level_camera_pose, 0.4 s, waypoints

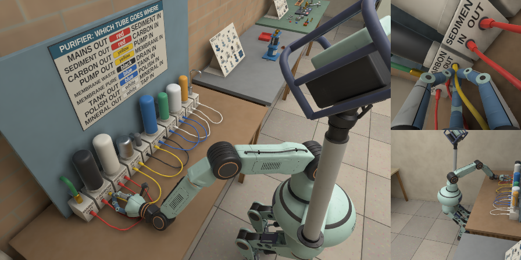R -343 926 568, -89 12 44, 10 99 -6, 2, tips 0 -10 147, 8 6 146, -4 5 145. Base. Camera 1766, 0 68 73, 100 0 0
R414731392411512544510599494002t500500500i500500500m500500500 B500500500

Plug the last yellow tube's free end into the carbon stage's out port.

R415731392411512545510599494009t500524487i490484493m503481496
